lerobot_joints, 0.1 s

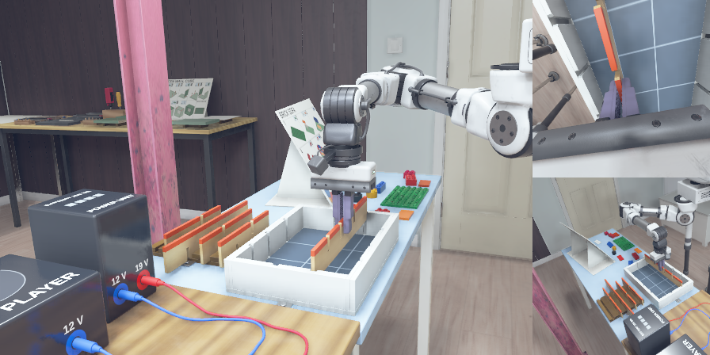R joints 32 99 -85 137 -80 87 1, 497 196 83, 0 0 -100, 97 24 0, 5. Torso joints 519. Base. Camera 51 938 385, 63 -74 -23, -77 -64 -4
{"j1.pos": 32.4, "j2.pos": 99.0, "j3.pos": -84.6, "j4.pos": 137.5, "j5.pos": -79.9, "j6.pos": 86.9, "j7.pos": 1.4, "grip.pos": 5, "t1.pos": 518.8, "forward.pos": 0.0, "left.pos": 0.0, "turn_left.pos": 0.0}

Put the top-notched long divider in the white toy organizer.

{"j1.pos": 32.2, "j2.pos": 98.1, "j3.pos": -87.0, "j4.pos": 137.8, "j5.pos": -82.3, "j6.pos": 85.8, "j7.pos": 1.7, "grip.pos": 0, "t1.pos": 518.8, "forward.pos": 0.0, "left.pos": -0.2, "turn_left.pos": 0.0}
